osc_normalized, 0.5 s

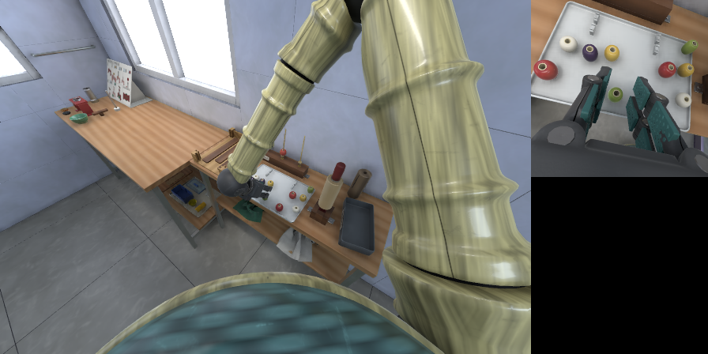R 601 -45 82, 48 -43 -76, -67 -74 0, 33. Head -6 46. Camera 131 -8 642, 69 -7 -72, -10 -99 0

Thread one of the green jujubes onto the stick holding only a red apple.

[0.018, -0.028, -0.068, -0.004, 0.008, 0.000, 0.40, 0.000, 0.000]
